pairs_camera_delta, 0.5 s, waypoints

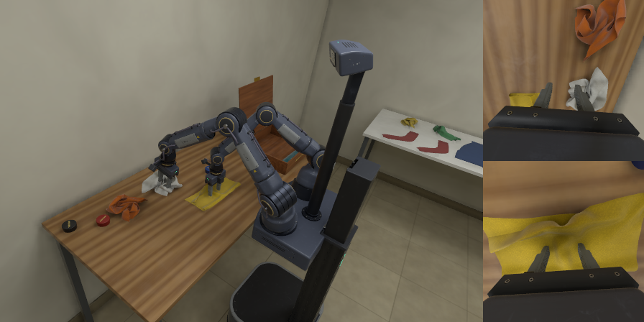R -143 158 1541, -11 83 55, 58 -39 71, 56. L -354 97 1341, -24 75 62, -78 -53 34, 44. Base. Camera 1006, 11 -83 -55

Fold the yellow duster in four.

R: position x=+5 y=+5 z=+0 rotation rx=-0.1 ry=+0.2 rz=-0.3 grip=-12 | L: position x=+0 y=+0 z=+0 | base forward=+0 left=+0 turn_left=+0.0
